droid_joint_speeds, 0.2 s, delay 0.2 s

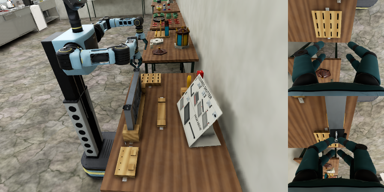R joints 86 -10 -96 82 -94 66 93, 351 215 284, 0 31 -95, -100 0 0, 6, tips 19 -10 131, 19 12 131, -19 11 131, -19 -9 131. L joints 109 98 -107 114 88 -92 16, 365 461 329, 1 1 -100, -100 -1 -1, 57, tips 18 36 131, 19 -37 131, -19 -36 131, -19 36 131. Torso joints 800. Base. Camera 562 -1030 892, -11 80 -59, 99 9 -8

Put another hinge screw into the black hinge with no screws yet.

[-0.04, -0.01, -0.04, -0.02, -0.03, -0.04, 0.00, 0.97, 0.000, 0.000, 0.000, 0.000, 0.000, 0.000, 0.000, 0.000, 0.000, 0.000, 0.000, 0.000, 0.00, 0.00, 0.00, 0.00, 0.00, 0.00, 0.00, 0.49, 0.000, 0.000, 0.000, 0.000, 0.000, 0.000, 0.000, 0.000, 0.000, 0.000, 0.000, 0.000, 0.000, 0.000, 0.000, 0.00]
